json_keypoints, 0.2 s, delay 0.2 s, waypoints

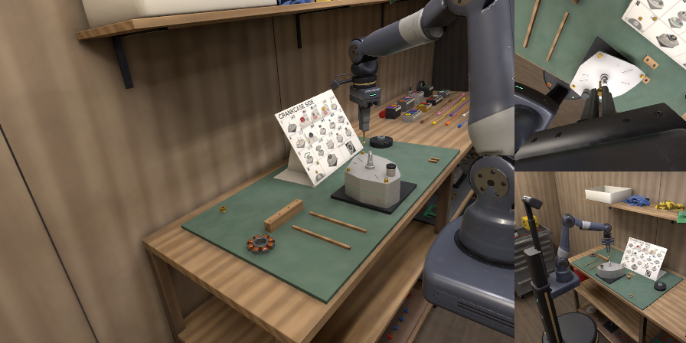R 455 -164 255, 0 0 -100, 77 -63 0, 9. Base. Camera -8 766 581, 66 -64 -40, -73 -67 -13
{"arm": {"points": [454.5, -164.4, 374.6, 443.7, -155.3, 254.6, 465.9, -173.4, 254.7]}, "base": [0.0, 0.0, 0.000]}

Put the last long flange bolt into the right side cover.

{"arm": {"points": [427.1, -201.0, 373.0, 417.4, -200.3, 253.0, 437.3, -202.0, 253.0]}, "base": [0.0, 0.7, 0.000]}
